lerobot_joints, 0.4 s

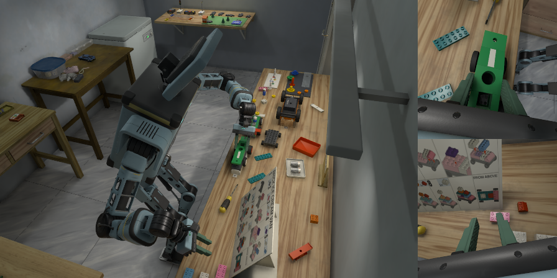R joints 1 38 50 129 -112 84 -15, 372 -493 154, 67 15 -72, 22 -98 0, 32. L joints 81 55 -71 121 -91 63 -38, 398 135 86, -5 -56 -83, -100 9 -1, 48. Torso joints 422. Base. Camera 548 -1021 1127, -21 74 -64, 97 23 -4
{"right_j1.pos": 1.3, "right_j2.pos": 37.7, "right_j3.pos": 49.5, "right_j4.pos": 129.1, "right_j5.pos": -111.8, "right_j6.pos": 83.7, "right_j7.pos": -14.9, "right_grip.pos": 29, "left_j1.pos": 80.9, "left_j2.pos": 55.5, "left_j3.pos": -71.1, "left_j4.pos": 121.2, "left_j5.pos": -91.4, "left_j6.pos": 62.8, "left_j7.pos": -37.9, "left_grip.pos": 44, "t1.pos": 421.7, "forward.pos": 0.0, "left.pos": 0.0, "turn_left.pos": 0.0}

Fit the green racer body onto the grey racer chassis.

{"right_j1.pos": 1.3, "right_j2.pos": 37.7, "right_j3.pos": 49.5, "right_j4.pos": 129.1, "right_j5.pos": -111.8, "right_j6.pos": 83.8, "right_j7.pos": -14.8, "right_grip.pos": 29, "left_j1.pos": 80.4, "left_j2.pos": 55.4, "left_j3.pos": -71.3, "left_j4.pos": 120.8, "left_j5.pos": -91.8, "left_j6.pos": 62.5, "left_j7.pos": -38.1, "left_grip.pos": 34, "t1.pos": 421.7, "forward.pos": 0.1, "left.pos": 0.1, "turn_left.pos": 0.0}
